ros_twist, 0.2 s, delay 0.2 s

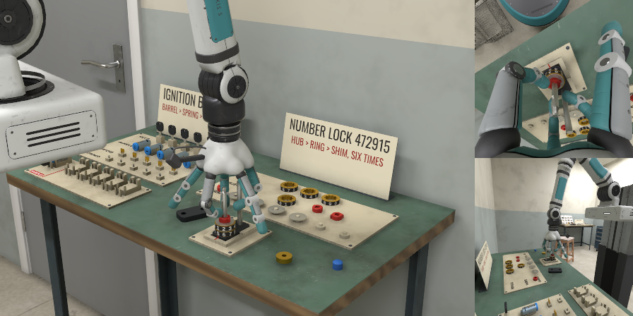R 457 15 56, 0 0 -100, 95 32 0, 30, tips 0 -24 133, 101 -33 139, 14 18 133, -13 18 133, -99 -32 140. Base. Camera -225 -894 593, 58 74 -35, 78 -62 -1

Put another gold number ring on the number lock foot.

twist: {linear: {x: 0.030, y: 0.000, z: 0.125}, angular: {x: -0.01, y: -0.01, z: -0.08}}
gripper: {position: 0.035}
thumb: {thumb_x: 0.000, thumb_y: -0.014, thumb_z: -0.001}
index: {index_x: 0.011, index_y: -0.003, index_z: -0.011}
middle: {middle_x: 0.004, middle_y: 0.016, middle_z: 0.000}
ring: {ring_x: -0.009, ring_y: 0.015, ring_z: 0.000}
little: {little_x: -0.006, little_y: -0.001, little_z: -0.005}
cmd_vel: {linear: {x: 0.000, y: 0.000}, angular: {z: 0.00}}
